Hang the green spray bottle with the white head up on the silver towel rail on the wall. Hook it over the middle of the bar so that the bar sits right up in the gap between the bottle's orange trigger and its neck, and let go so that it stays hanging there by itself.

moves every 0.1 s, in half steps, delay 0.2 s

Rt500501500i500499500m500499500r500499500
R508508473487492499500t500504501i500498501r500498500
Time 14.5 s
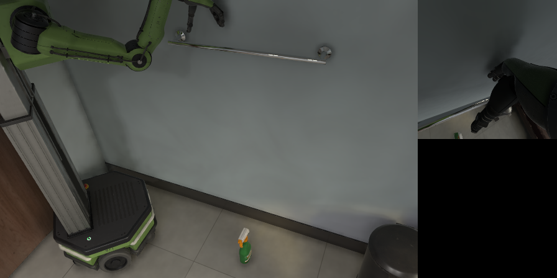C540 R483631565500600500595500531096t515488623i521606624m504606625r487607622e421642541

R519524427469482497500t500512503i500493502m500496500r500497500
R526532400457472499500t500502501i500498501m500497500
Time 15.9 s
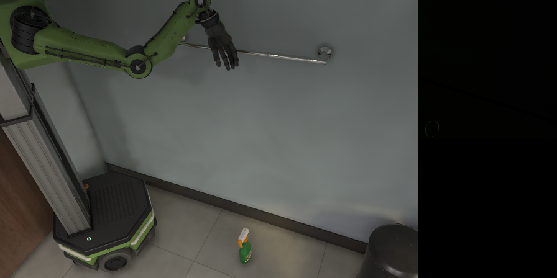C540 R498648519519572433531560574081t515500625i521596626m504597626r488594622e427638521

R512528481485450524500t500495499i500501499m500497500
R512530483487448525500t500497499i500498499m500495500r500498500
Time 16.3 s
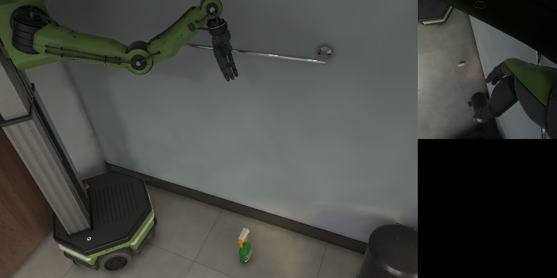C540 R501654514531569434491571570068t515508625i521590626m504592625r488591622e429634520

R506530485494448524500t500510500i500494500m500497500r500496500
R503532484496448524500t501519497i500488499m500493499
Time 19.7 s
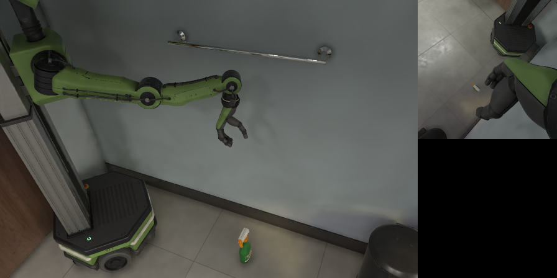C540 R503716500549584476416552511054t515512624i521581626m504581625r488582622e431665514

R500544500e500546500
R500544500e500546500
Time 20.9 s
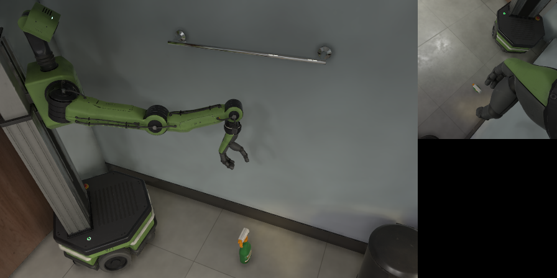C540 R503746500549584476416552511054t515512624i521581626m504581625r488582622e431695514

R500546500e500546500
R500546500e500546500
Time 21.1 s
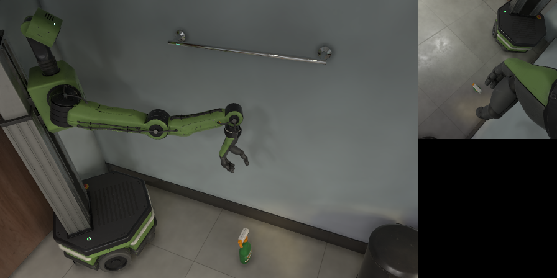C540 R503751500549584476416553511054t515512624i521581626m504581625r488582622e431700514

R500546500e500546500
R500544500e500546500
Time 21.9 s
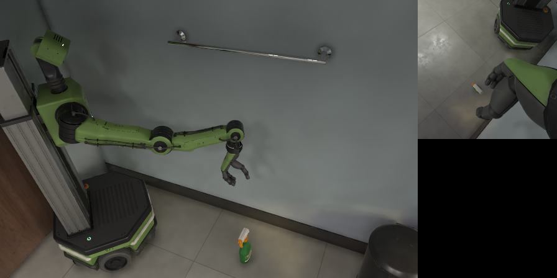C540 R503770500549584476416552511054t515512624i521581626m504581625r488582622e431720514

R499514502e498512499
R499510502
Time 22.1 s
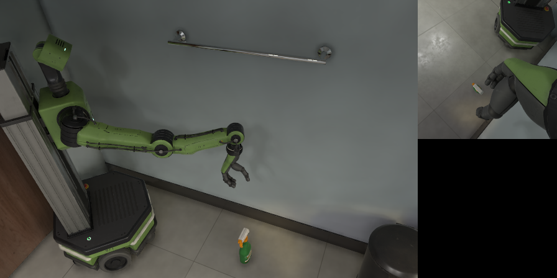C540 R503773500549584476416552511054t515512624i521581626m504581625r488582622e431724513

hold
hold
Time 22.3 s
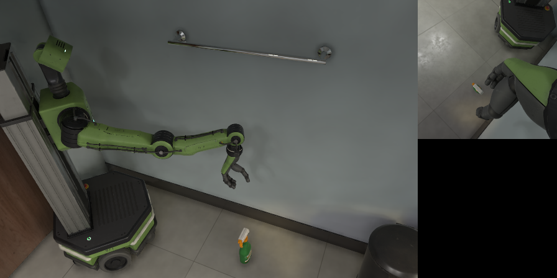C540 R503774500549584476416552511054t515512624i521581626m504581625r488582622e431725513

R500500500
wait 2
R498502499
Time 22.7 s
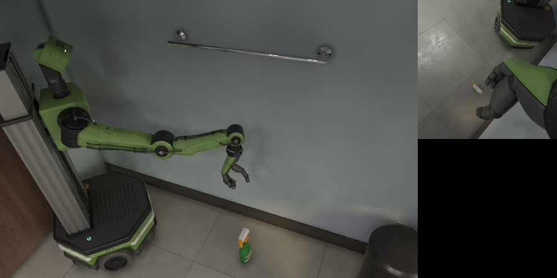C540 R503774500549584476416552511054t515512624i521581626m504581625r488582622e431725514

R498508499e498512499
R500516500e500520500
R500524500e500526500
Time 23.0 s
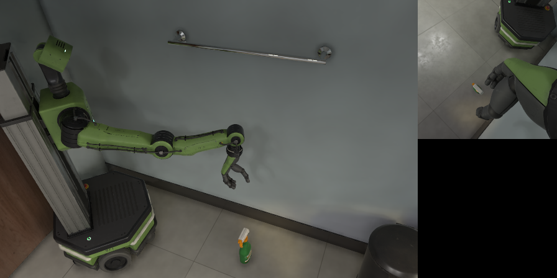C540 R503775500549584476416552511054t515512624i521581626m504581625r488582622e431725514

R500530500e500532500
R500538500e500540500
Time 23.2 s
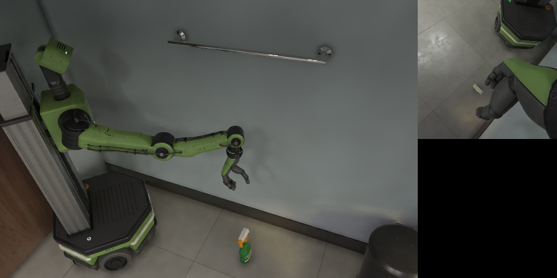C540 R503777500549584476416552511054t515512624i521581626m504581625r488582622e431727513

R500544500e500546500
R500550500e500548500
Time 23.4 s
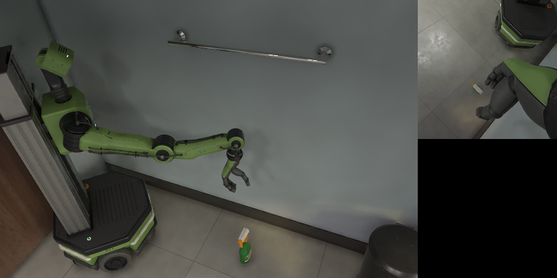C540 R503781500549584476416552511054t515512624i521581626m504581625r488582622e431731513

R500558500e499548502
R500558500e499548502
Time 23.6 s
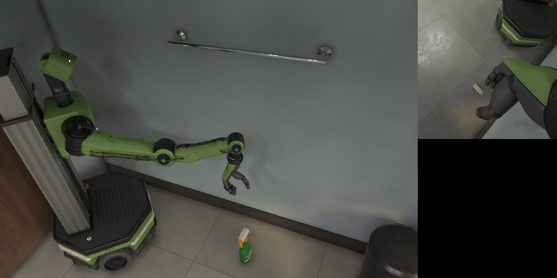C540 R503786500549584476416552511054t515512624i521581626m504581625r488582622e431736513

R500548500e500546500
R499544502e500546500
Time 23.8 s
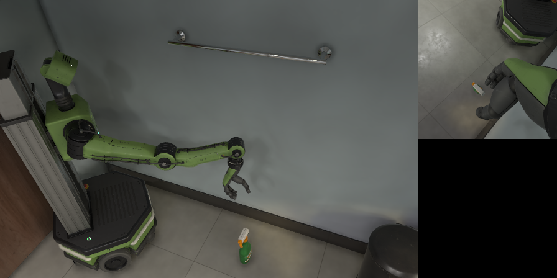C540 R503792500549584476416552511054t515512624i521581626m504581625r488582622e431741513

R500544500e500546500
R500544500e500546500
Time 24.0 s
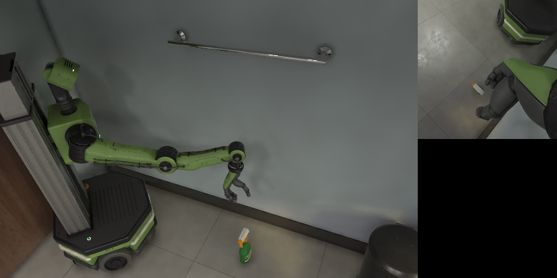C540 R503797500549584476416552511054t515512624i521581626m504581625r488582622e431746514

R500544500e500546500
R500544500e500546500
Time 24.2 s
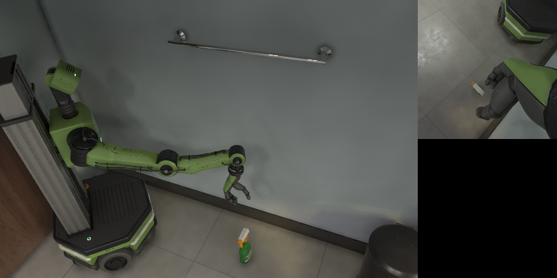C540 R503803500549584476416552511054t515512624i521581626m504581625r488582622e431751514

R500544500e500546500
R500544500e500546500
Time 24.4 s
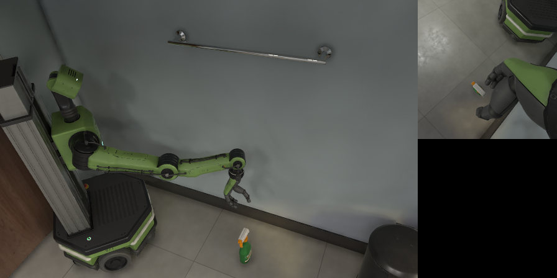C540 R503807500549584476416552511054t515512624i521581626m504581625r488582622e431756514

R500546500e500546500
R500546500e500546500
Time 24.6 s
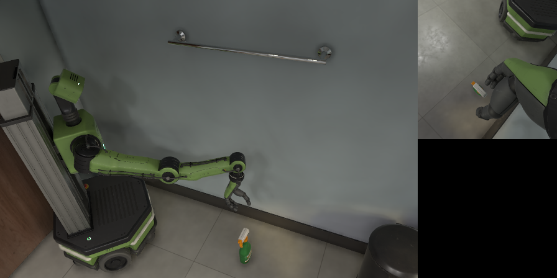C540 R503812500549584476416552511054t515512624i521581626m504581625r488582622e431761514

R500544500e500546500
R500544500e500546500
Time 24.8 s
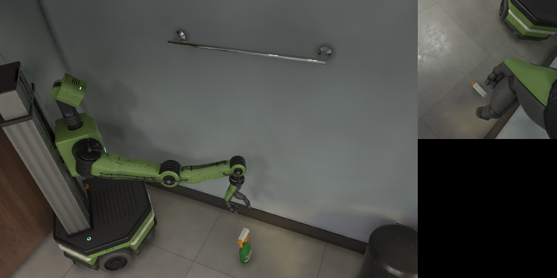C540 R503818500549584476416552511054t515512624i521581626m504581625r488582622e431766514

R500544500e500546500
R500546500e500546500
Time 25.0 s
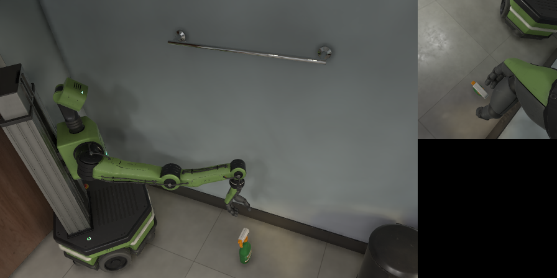C540 R503822500549584476416552511054t515512624i521581626m504581625r488582622e431771514

R500546500e500546500
R500546500e500546500
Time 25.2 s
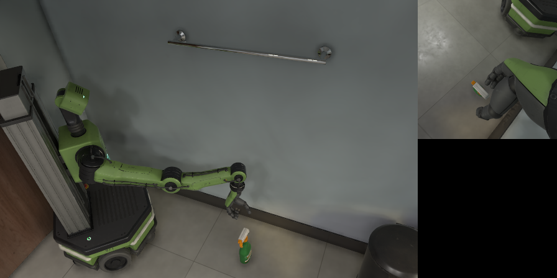C540 R503827500549584476416552511054t515512624i521581626m504581625r488582622e431776514

R500544500e500546500
R500544500e500546500
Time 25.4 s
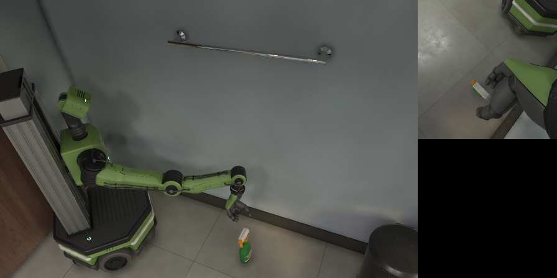C540 R503833500549584476416552511054t515512624i521581626m504581625r488582622e431781514

R500544500e500546500
R500546500e500546500
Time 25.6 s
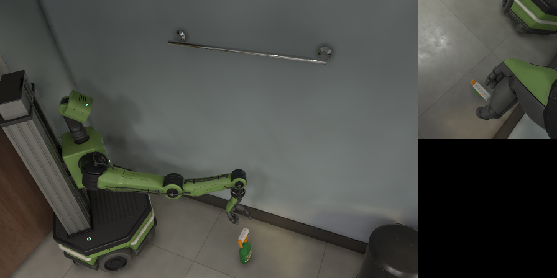C540 R503837500549584476416552511054t515512624i521581626m504581625r488582622e431786514

R500544500e500546500
R500538500e500546500
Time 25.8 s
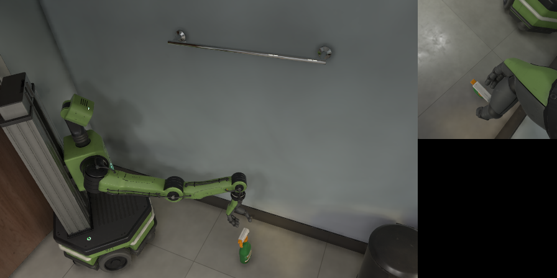C540 R503842500549584476416552511054t515512624i521581626m504581625r488582622e431791514

R500528500e500542500
R500520500e498528499
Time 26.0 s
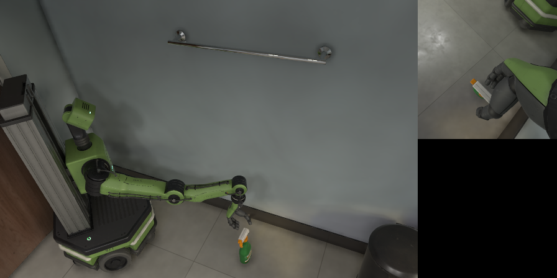C540 R503847500549584476416552511054t515512624i521581626m504581625r488582622e431796514

R500514500e498514499
hold
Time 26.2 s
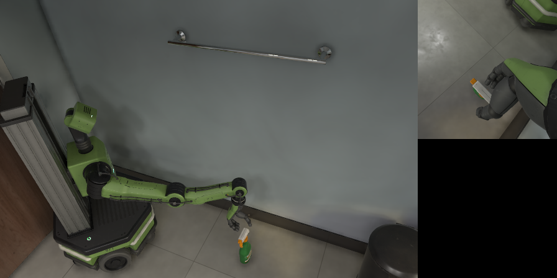C540 R503850500549584476416552511054t515512624i521581626m504581625r488582622e431801513

hold
hold
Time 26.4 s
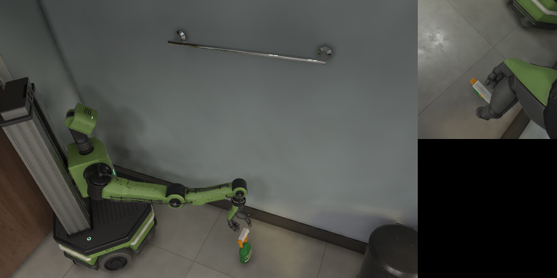C540 R503851500549584476416553511054t515512624i521581626m504581625r488582622e431802513

R499526506
R502550510502498501500
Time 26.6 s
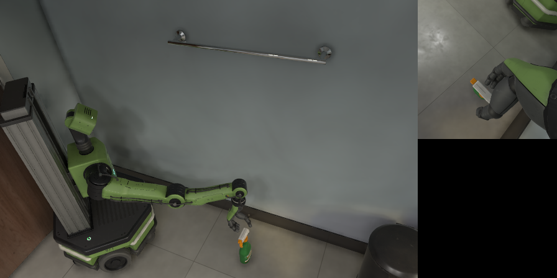C540 R503851500549584476416553511054t515512624i521581626m504581625r488582622e431802513

R501556507
R501546503t500501500r500498500
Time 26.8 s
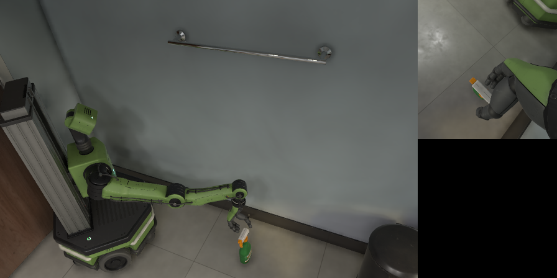C540 R503855501549584476415552511054t515512624i521581626m504581625r488582622e431803514

R499540502501500498500t500507500i500496500m500498500
R500532500t500504500i500497500m500497500r500497500
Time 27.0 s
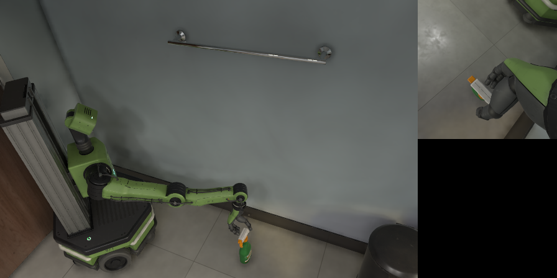C540 R503861502549584477415552511054t515512624i521581626m504581625r488582622e432802515

R500524500503500499500t500508500i500495500r500496500
R500516500t501522496i500487498m500493499
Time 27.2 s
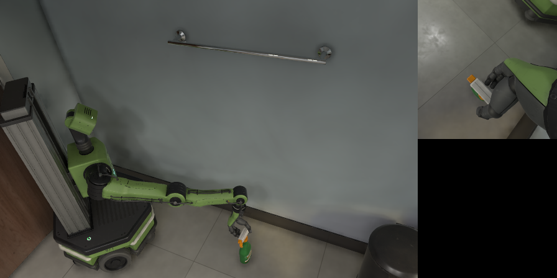C540 R503865502549584477416552511049t515516624i521579626m504580625r488581622e432802515

R500506500t500504500i500497500m500499500
Rt500494500i500502500m500499500
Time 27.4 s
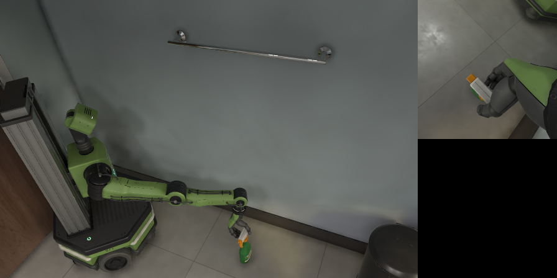C540 R503867502549584478416553512044t515519624i521577626m504579625r488578622e432800515

Rt499488501
Rt499500501i500501500m500496500r500496500
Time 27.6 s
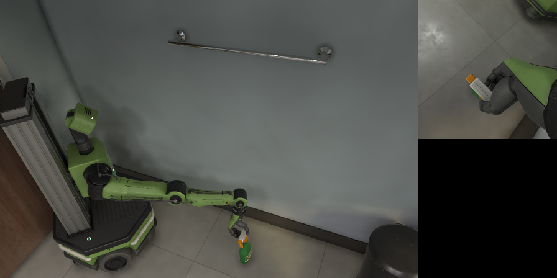C540 R503868502549584478416553512034t516526624i521574625m504576625r488577622e432799515

Rt500504500r500495500
Rm500496500r500495500
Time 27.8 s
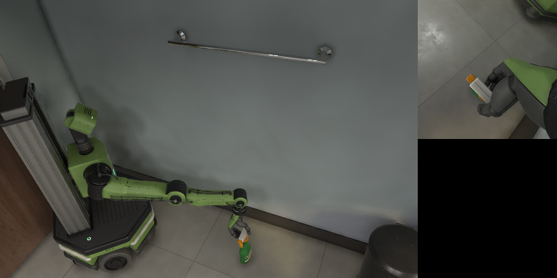C540 R503868502550584478416553512044t515518624i521577625m504577625r488577622e432799515

Rt500505500m500496500r500495500
Rm500496500r500495500
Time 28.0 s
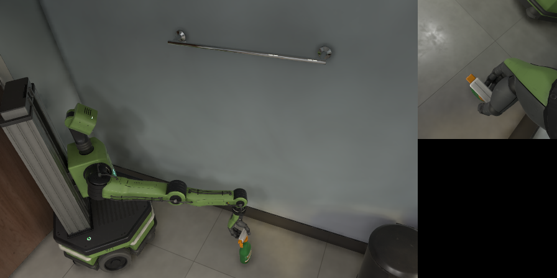C540 R503868502550584478416553512038t515522624i521576625m504573625r488573622e432799515

Rt500503500m500496500r500495500
Rt500504500m500501500r500495500
